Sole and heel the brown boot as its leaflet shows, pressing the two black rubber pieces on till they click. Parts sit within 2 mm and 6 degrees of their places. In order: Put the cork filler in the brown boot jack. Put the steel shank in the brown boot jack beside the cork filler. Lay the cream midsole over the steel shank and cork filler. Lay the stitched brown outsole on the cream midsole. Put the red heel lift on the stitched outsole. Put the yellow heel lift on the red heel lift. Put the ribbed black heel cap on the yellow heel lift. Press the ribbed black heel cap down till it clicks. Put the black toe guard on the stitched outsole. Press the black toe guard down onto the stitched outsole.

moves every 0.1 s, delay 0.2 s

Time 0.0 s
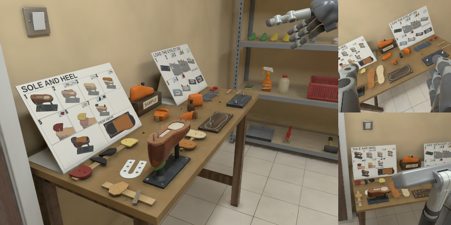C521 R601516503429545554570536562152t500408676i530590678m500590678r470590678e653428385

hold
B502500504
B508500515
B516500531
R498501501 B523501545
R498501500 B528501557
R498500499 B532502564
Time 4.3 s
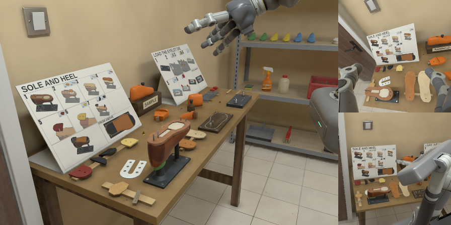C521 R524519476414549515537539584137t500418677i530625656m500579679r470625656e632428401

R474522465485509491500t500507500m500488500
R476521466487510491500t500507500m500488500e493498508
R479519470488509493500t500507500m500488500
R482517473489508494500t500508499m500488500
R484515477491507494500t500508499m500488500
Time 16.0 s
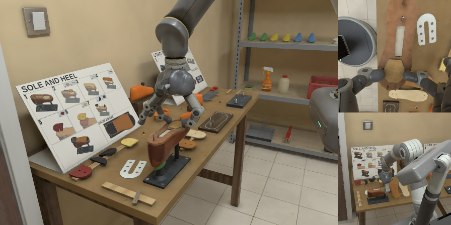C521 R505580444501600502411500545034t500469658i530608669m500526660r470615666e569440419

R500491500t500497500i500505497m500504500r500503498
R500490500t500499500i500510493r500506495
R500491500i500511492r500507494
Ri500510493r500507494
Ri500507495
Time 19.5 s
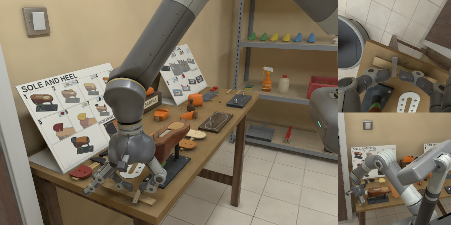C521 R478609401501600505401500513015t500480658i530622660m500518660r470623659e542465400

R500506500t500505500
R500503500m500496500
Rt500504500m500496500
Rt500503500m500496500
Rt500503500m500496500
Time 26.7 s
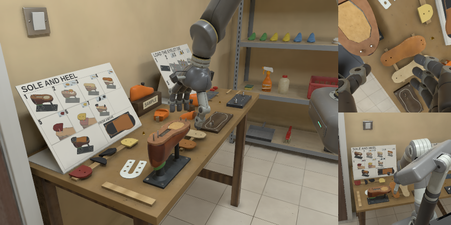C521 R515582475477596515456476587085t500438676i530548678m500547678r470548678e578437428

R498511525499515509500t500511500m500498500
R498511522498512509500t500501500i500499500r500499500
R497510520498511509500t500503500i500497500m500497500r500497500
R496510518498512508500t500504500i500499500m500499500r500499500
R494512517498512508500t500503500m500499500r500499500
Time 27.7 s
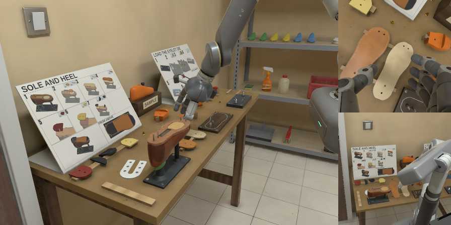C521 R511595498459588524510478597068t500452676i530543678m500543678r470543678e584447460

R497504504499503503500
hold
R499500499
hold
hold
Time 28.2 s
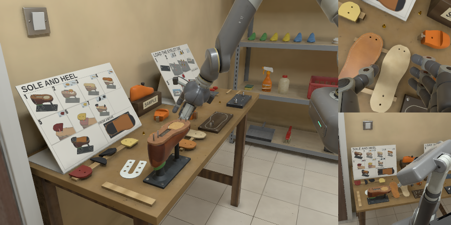C521 R509598501455586525519482596067t500454676i530543678m500544678r470544678e587453470

R500506500
R500512500
R500516500
R500516500
R500513500
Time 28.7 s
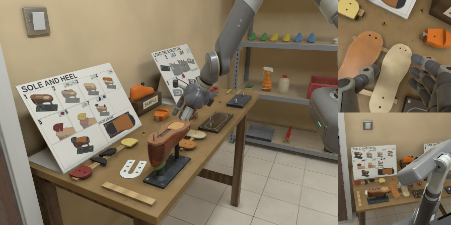C521 R509601501455586525519482596067t500454676i530543678m500544678r470544678e586455473

R500510500t500504500i500496500m500496500r500496500
R500506500t500505500i500495500m500495500r500490500
R500502500t500505500i500495500m500495500r500495500
Rt500505500i500495500m500495500r500495500
Rt500500499i500495500m500495500r500501500
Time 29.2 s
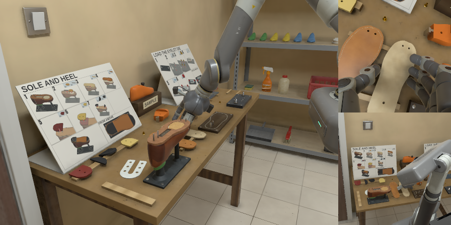C521 R509607501455586525519482597059t500457676i530539678m500540678r470538678e585460478

R500501500t500502500i500499500m500499500r500498500
Rt500505499i500500499m500499499r500497499
R500499500t500507499i500499499m500499499r500495499
R500492499500501500500t500506499
R498484498499503500500t500506499i500498500m500499500r500494499
R496480496499506499500m500499500
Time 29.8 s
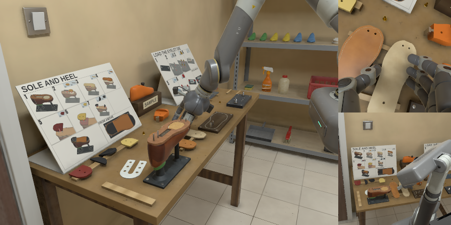C521 R509607501455586525519482596053t500460676i530535677m500536678r470539678e585459476

R494480494499510498500e484480467
R493481492498512498500m500499500r500493499e479481461
R494483493498511499500e478483459
R495488495499508499500e482489467
R497492497500506499500
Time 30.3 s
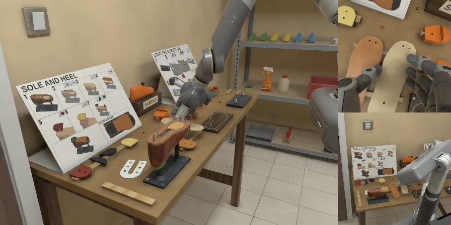C521 R506596498461587529534485593051t500460676i530534677m500535678r470539678e578449459

R498494498500505499500
R498494498500504499500
R498495497500504499500
R499495497500504499500
R498494498500504500500
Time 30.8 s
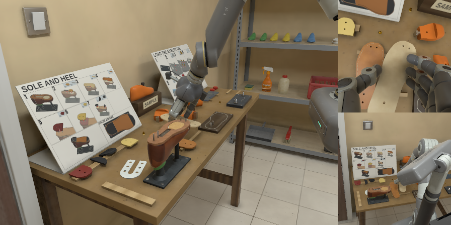C521 R505592497465588532543485589051t500460676i530534677m500534678r470539678e572446447

R497494498500504500500
R499497497499504499500
R499499496499504499500
R499496497500505499500
R497490499501505500500
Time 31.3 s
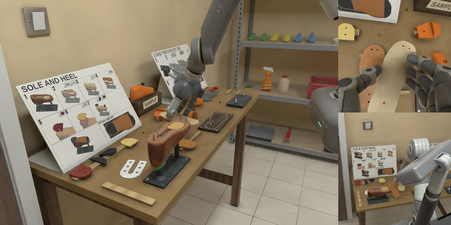C521 R504590496468589533549486586051t500460676i530534677m500534678r470539678e566445436

R494488496501506500500
R495489495500507500500
R495489495500508500500
R496488496501508500500
R496489495501508499500
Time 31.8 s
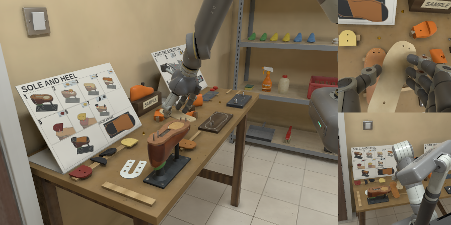C521 R502585493471589536558486580051t500460676i530534677m500534678r470539678e557448415

R496490495500508499500
R495488492500511500500e492514464
R493483488501516500500e492520455
R491479482501520499500e492527448
R491479477501523499500e491535444
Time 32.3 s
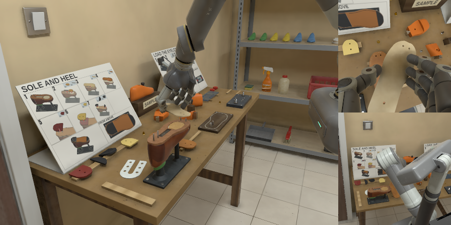C521 R500577490479589541573487567051t500460676i530534677m500534678r470539678e551457389

R492481473501525500500e492542445
R494486468501525499500e494545451
R496490465501524498500e496543459
R497495463501524498500
R498498462501524498500
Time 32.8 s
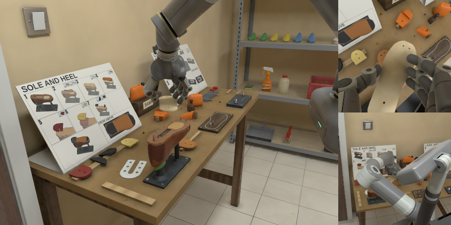C521 R496567475499588547595486529051t500460676i530534677m500534678r470539678e549478362

R498499463502522498500
R499499465502520498500
R499500473501516498500
R499500482500511498500
R499501491
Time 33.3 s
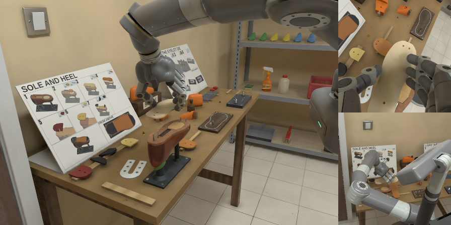C521 R496565457518586547598484491051t500460676i530534677m500534678r470539678e549491352

R500502498499501499500
hold
hold
R500500500
hold
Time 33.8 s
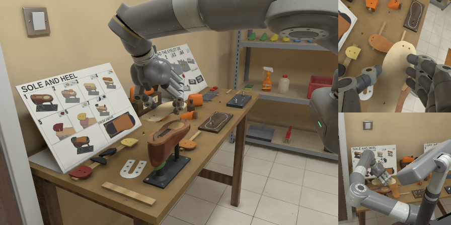C521 R496565452524586546597483481051t500460676i530534677m500534678r470539678e549493352

R501501497
R503502490500500499500
R505503481
R506504473500500499500
R506505473500500498500
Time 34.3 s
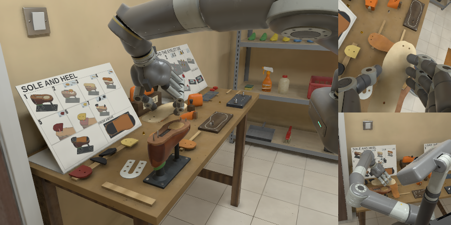C521 R496565448525585545596482481051t500460676i530534677m500534678r470539678e551494349

R505507479
R503507488
hold
hold
hold
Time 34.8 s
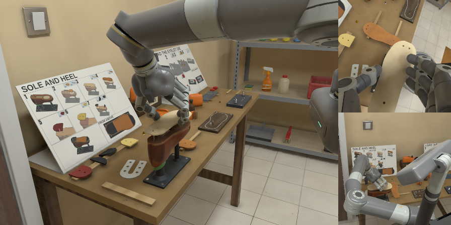C521 R499568438526585546596480481051t500460676i530534677m500534678r470539678e556496343

hold
R501500500
R501501500
R500502500
R500504500
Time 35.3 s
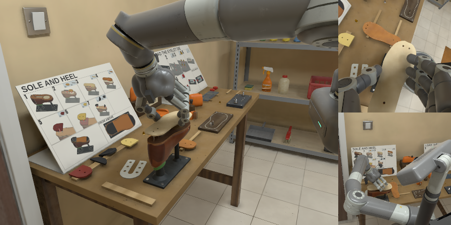C521 R499569438527585545596480481051t500460676i530534677m500534678r470539678e556496343

R500505500
R500506500
R500507501
R500508501
R500508500
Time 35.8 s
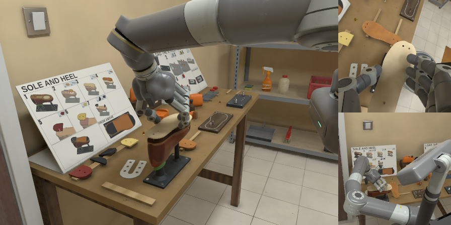C521 R499571438527585546596480481051t500460676i530534677m500534678r470539678e555497343

R500507499
R500504500
hold
hold
R500501500t500503500r500496500
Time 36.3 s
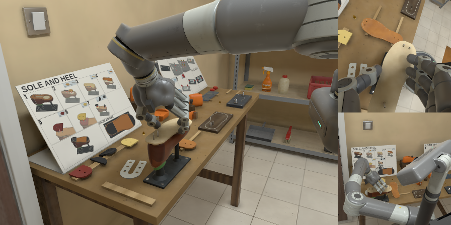C521 R499575438527585545596480481051t500460676i530534677m500534678r470539678e555499343

Rt500499500r500500501
Rt500498500i500502500m500502500r500501500
R501498500t500497500i500503500m500503500r500502500
R501491500t500496500i500505500m500505500r500504499
R500483501t500495500i500508500m500507500r500505499
R500479501t500497500m500506500r500502499
R500481500t500498500
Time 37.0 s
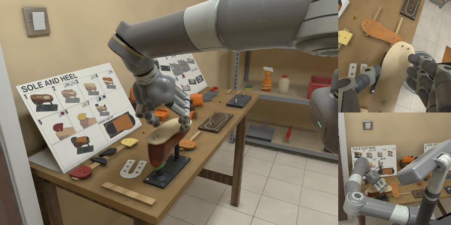C521 R499571438527585546596480481060t500456676i530539677m500539678r470543678e555497343

R500488500
hold
hold
Rm500501500
R500500501500499500500
R498500505499496500500
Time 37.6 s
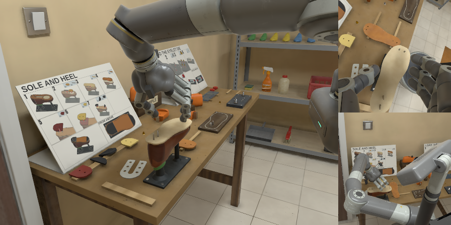C521 R499565438527585545596480481065t500455676i530543677m500543677r470544678e556494344

R496500512498492500500
R493501522497485501500
R490502529496479501500
R489502534497476501500
R488504536497475502500
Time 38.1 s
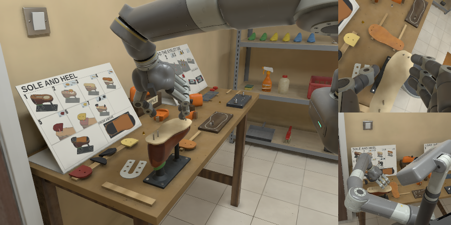C521 R497566443520586546598480495066t500454676i530543677m500543677r470544678e555491346

R491509534497474501500
R494513532497472501500
R498518529497471501500
R502521527498472501500
R503522523498474501500
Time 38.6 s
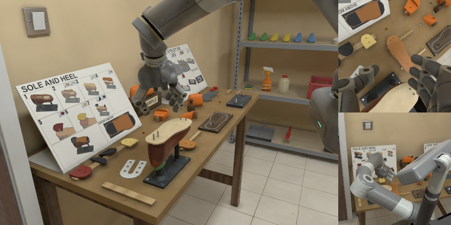C521 R491570461498590544589481542066t500454676i530543677m500543677r470544678e552476359

R504522519499475501500
R505521516499478501500e503472552
R506519513500482502500e502480547
R505518511500483502500e504482548
R505516511500484501500e506484551
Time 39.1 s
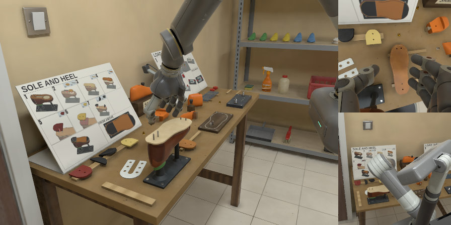C521 R492584474477591535557483581066t500454676i530543677m500543677r470544678e552456390

R505513509500487501500e507487547
R503510506500491502500e508489540
R503509505500492501500e508492538
R504509505500492501500e508495536
R504509506500491501500e505498529
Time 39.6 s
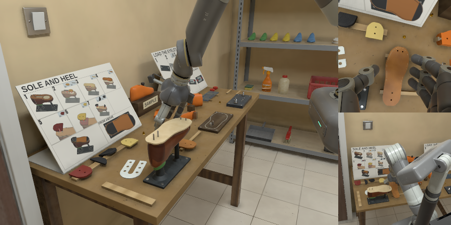C521 R494591478468590529536483592066t500454676i530543677m500543677r470544678e555450414

R503510505500491501500e499503518
R503511505500490501500e491509504
R503510506501491501500e488511497
R502505503501495501500e493506497
R501501501
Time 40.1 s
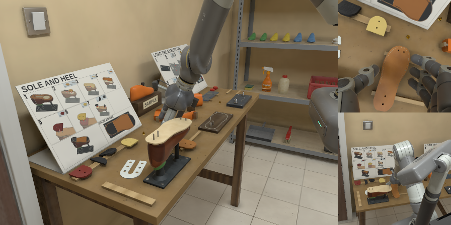C521 R496597481462590523520483597066t500454676i530543677m500543677r470544678e553453421

hold
hold
R502506498
R504511496
R504515496
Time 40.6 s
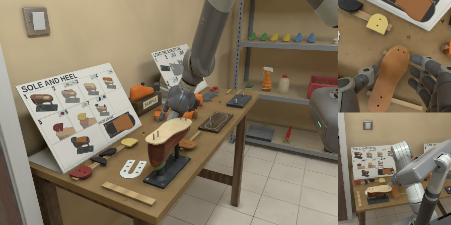C521 R496598482461589523518483597066t500454676i530543677m500543677r470544678e552453421

R503515498
R502514499
R501511500t500504500i500496500m500496500r500496500
R500506500t500505500r500490500
R500503500t500505500i500496500m500496500r500495500
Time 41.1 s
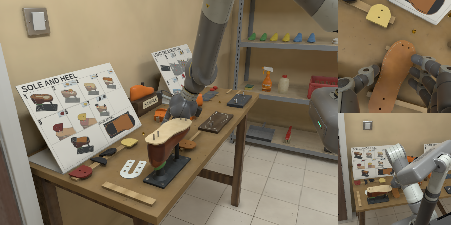C521 R498606481461589523518483597066t500454676i530543677m500543677r470544678e545461416

R500501500t500505500i500496500m500496500r500496500
Rt500499500i500496500m500496500r500501500
Rt500499500i500496500m500496500
Rt500501500i500501500m500501500r500499500
Rt500505499i500501500m500500501r500497500
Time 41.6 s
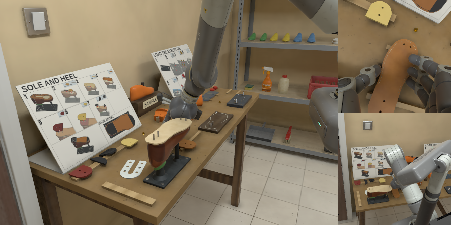C521 R498607480461589523518483597056t500458676i530536677m500537678r470539678e544461416

Rt500508499i500499500m500499500r500496500
Rt500508499i500497500m500497500r500495500
Rt500508499m500497499r500494499
Ri500497500m500497500r500492499
Rt500507499
Ri500498500m500498500
R500499500t500508499r500491499
R499491501500501500500
